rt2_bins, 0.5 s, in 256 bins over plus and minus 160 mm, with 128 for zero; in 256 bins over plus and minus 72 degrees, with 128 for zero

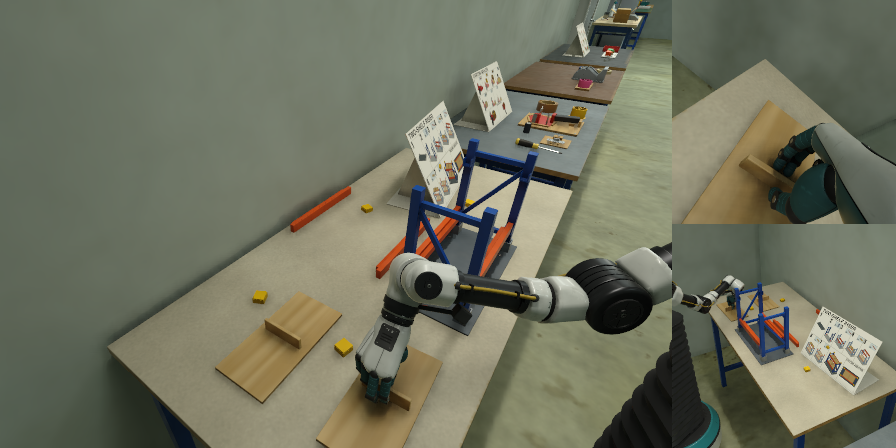R 614 -67 36, -1 0 -100, 45 89 0, 19, tips 15 30 124, 23 64 125, 6 65 125, -10 40 66, -21 39 59. Base. Camera 665 355 679, 8 -83 -56, -99 -10 0

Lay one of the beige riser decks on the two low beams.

0 129 128 123 128 127 128 234 128 132 127 128 125 128 128 126 128 128 128 127 128 128 127 128 128 128
